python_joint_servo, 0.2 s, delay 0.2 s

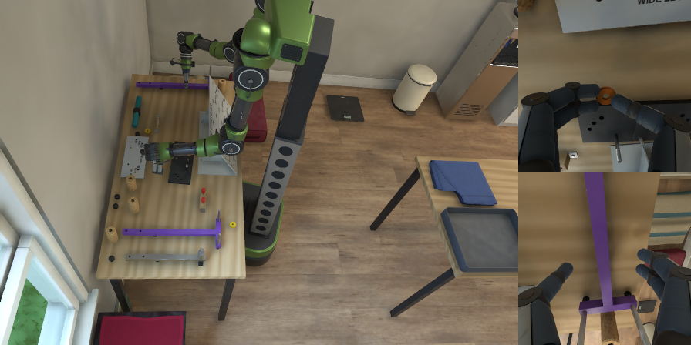R joints 26 17 59 25 -101 45, 489 -378 877, 3 -7 -100, 31 -95 8, 87, tips 0 -53 146, 12 52 147, -12 51 147. L joints 11 -1 75 41 -82 74, 431 210 842, 0 -2 -100, 7 -100 2, 13, tips 0 17 129, 12 -14 130, -12 -14 130. Torso joints 831. Base. Camera -19 1259 2446, 0 -59 -81, -97 -19 15
right.servo_j([0.458, 0.303, 1.021, 0.442, -1.763, 0.787])
right.gripper.move(0.087)
right.move_thumb(0.000, -0.053, 0.146)
right.move_index(0.012, 0.052, 0.147)
right.move_middle(-0.012, 0.051, 0.147)
left.servo_j([0.185, -0.020, 1.305, 0.722, -1.425, 1.296])
left.gripper.move(0.013)
left.move_thumb(0.000, 0.017, 0.129)
left.move_index(0.012, -0.014, 0.130)
left.move_middle(-0.012, -0.014, 0.130)
torso.move(0.831)
base.move(0.000, 0.000, 0.000)

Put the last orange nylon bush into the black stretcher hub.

right.servo_j([0.457, 0.306, 1.015, 0.442, -1.761, 0.787])
right.gripper.move(0.081)
right.move_thumb(0.000, -0.049, 0.146)
right.move_index(0.012, 0.049, 0.147)
right.move_middle(-0.012, 0.049, 0.147)
left.servo_j([0.148, -0.298, 1.673, 0.758, -1.522, 1.330])
left.gripper.move(0.001)
left.move_thumb(0.000, 0.013, 0.127)
left.move_index(0.012, -0.011, 0.129)
left.move_middle(-0.012, -0.011, 0.129)
